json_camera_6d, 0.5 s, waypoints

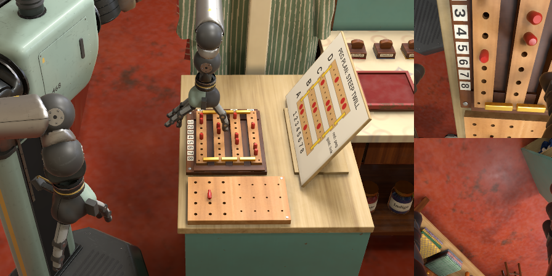R -265 204 1284, -1 74 68, 44 -60 67, 126, tips 0 -75 145, 23 74 147, 0 74 147, -23 74 147. L -15 -39 1870, -7 75 66, 100 8 1, 122, tips 0 71 145, 23 -100 131, 0 -69 147, -23 -102 129. Base. Camera 1300, 1 -74 -67
{"right": {"position": [-0.265, 0.204, 1.284], "rotation": [-0.898, -0.307, 0.316, 0.440, -0.602, 0.666], "gripper": 0.126, "thumb": [0.000, -0.075, 0.145], "index": [0.023, 0.074, 0.147], "middle": [0.000, 0.074, 0.147], "ring": [-0.023, 0.074, 0.147]}, "left": {"position": [-0.015, -0.039, 1.870], "rotation": [0.043, -0.657, 0.753, 0.997, 0.080, 0.013], "gripper": 0.122, "thumb": [0.000, 0.071, 0.145], "index": [0.023, -0.100, 0.131], "middle": [0.000, -0.069, 0.147], "ring": [-0.023, -0.102, 0.129]}, "base": [0.000, 0.000, 0.000]}

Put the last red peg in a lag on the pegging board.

{"right": {"position": [-0.265, 0.204, 1.284], "rotation": [-0.898, -0.306, 0.316, 0.440, -0.602, 0.666], "gripper": 0.126, "thumb": [0.000, -0.075, 0.145], "index": [0.023, 0.074, 0.147], "middle": [0.000, 0.074, 0.147], "ring": [-0.023, 0.074, 0.147]}, "left": {"position": [-0.013, -0.025, 1.855], "rotation": [0.317, -0.584, 0.747, 0.943, 0.277, -0.184], "gripper": 0.088, "thumb": [0.000, 0.055, 0.145], "index": [0.023, -0.103, 0.129], "middle": [0.000, -0.048, 0.147], "ring": [-0.023, -0.103, 0.128]}, "base": [0.000, 0.000, 0.000]}
